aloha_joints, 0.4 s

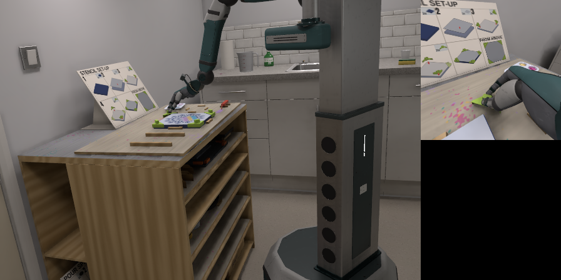R joints -28 76 87 -37 58, 621 342 892, 15 66 -74, 97 -25 -2, 1, tips 15 35 125, 16 59 126, 6 44 74. Torso joints 842. Base. Camera -869 1216 1227, 77 -57 -28, -61 -79 -9
[-0.491, 1.335, 1.526, -0.646, 1.007, 0.01, 0.015, 0.035, 0.125, 0.016, 0.059, 0.126, 0.006, 0.044, 0.074, 0.842, 0.000, 0.000, 0.000]

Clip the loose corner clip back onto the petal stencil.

[-0.500, 1.259, 1.611, -0.654, 1.005, 0.00, 0.016, 0.045, 0.122, 0.017, 0.050, 0.123, 0.007, 0.044, 0.069, 0.842, 0.000, 0.000, 0.000]
